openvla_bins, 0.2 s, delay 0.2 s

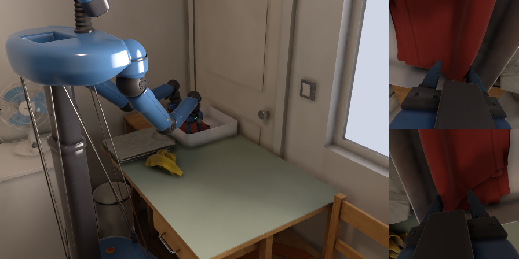R -6 7 2157, -1 78 62, 85 -32 41, 61. L -100 -55 2301, 11 88 45, -85 32 -41, 61. Base. Camera 949, -2 -91 -41

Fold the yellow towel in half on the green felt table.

126 116 122 129 129 126 165 127 116 122 129 128 127 166 128 128 128
